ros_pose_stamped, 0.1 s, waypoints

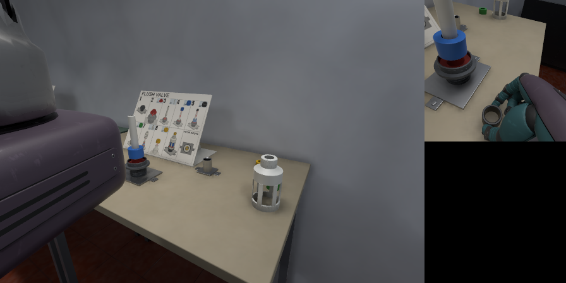R 443 282 873, 49 -9 -87, -18 -98 0, 16, tips 15 24 124, 15 67 125, 7 44 69, -10 40 61, -21 39 55. Base. Camera -38 -246 1204, 91 26 -32, 28 -96 0
pose: {position: {x: 0.4427, y: 0.2820, z: 0.8727}, orientation: {x: 0.963, y: -0.087, z: 0.255, w: 0.022}}
gripper: {position: 0.0161}
thumb: {thumb_x: 0.0152, thumb_y: 0.0240, thumb_z: 0.1242}
index: {index_x: 0.0151, index_y: 0.0665, index_z: 0.1252}
middle: {middle_x: 0.0067, middle_y: 0.0437, middle_z: 0.0691}
ring: {ring_x: -0.0097, ring_y: 0.0399, ring_z: 0.0610}
little: {little_x: -0.0209, little_y: 0.0392, little_z: 0.0550}
base: {forward: 0.0000, left: 0.0000, turn_left: 0.000}

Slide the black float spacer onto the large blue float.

pose: {position: {x: 0.4442, y: 0.2805, z: 0.9086}, orientation: {x: 0.963, y: -0.085, z: 0.256, w: 0.020}}
gripper: {position: 0.0019}
thumb: {thumb_x: 0.0160, thumb_y: 0.0358, thumb_z: 0.1215}
index: {index_x: 0.0167, index_y: 0.0554, index_z: 0.1223}
middle: {middle_x: 0.0067, middle_y: 0.0437, middle_z: 0.0662}
ring: {ring_x: -0.0098, ring_y: 0.0400, ring_z: 0.0593}
little: {little_x: -0.0207, little_y: 0.0391, little_z: 0.0538}
base: {forward: 0.0002, left: -0.0004, turn_left: 0.000}
